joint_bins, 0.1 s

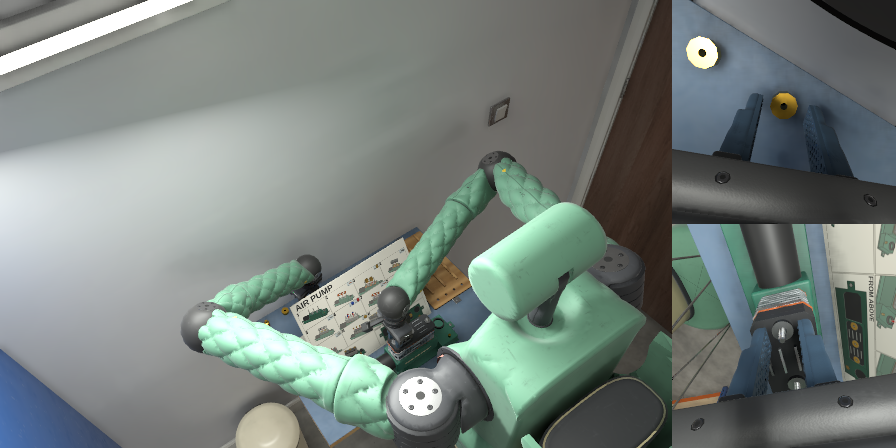R joints 73 23 -109 126 -118 80 19, 444 54 146, 0 0 -100, 100 0 0, 25. L joints 83 33 -122 92 -116 54 -88, 803 176 44, 22 7 -97, 31 -95 0, 37. Torso joints 897. Base. Camera -205 496 1636, 58 -28 -76, -53 -84 -10

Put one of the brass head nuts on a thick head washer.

128 128 128 128 128 128 128 59 126 127 128 126 130 125 121 86 128 128 128 128
